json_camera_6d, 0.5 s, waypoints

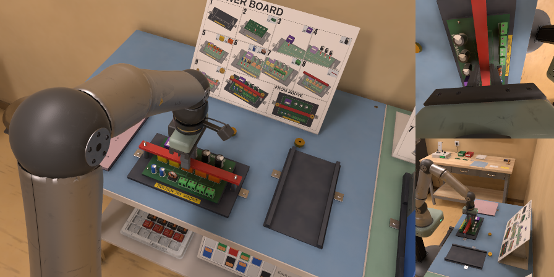R -47 51 889, -6 66 75, -38 68 -63, 21. Base. Camera 760, 6 -65 -76
{"arm": {"position": [-0.047, 0.051, 0.889], "rotation": [0.925, 0.316, -0.210, -0.375, 0.681, -0.629], "gripper": 0.021}, "base": [0.000, 0.000, 0.000]}

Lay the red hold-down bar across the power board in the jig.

{"arm": {"position": [-0.047, 0.051, 0.889], "rotation": [0.925, 0.315, -0.210, -0.375, 0.682, -0.629], "gripper": 0.036}, "base": [0.000, 0.000, 0.000]}
